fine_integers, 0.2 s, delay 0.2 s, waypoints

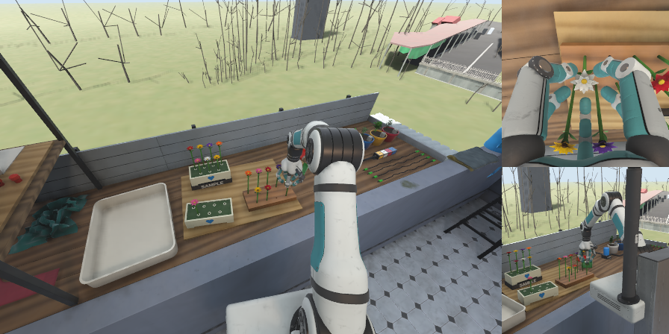R 666 -131 158, 0 0 -100, 73 68 0, 46, tips 0 -30 147, 29 -9 147, 18 25 146, -18 25 147, -29 -9 147. Base. Camera 26 172 865, 73 -12 -67, -16 -99 0
66626,-13061,15782,-12515,-28802,-41,4552,0,-3019,14665,2884,-913,14675,1831,2534,14635,-1807,2497,14682,-2879,-918,14664,0,0,0

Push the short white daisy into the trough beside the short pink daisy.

66626,-13119,15359,-12521,-28812,-39,2064,0,-2230,14664,2120,-696,14676,1544,2046,14635,-1348,1825,14685,-2115,-701,14664,-24,26,0
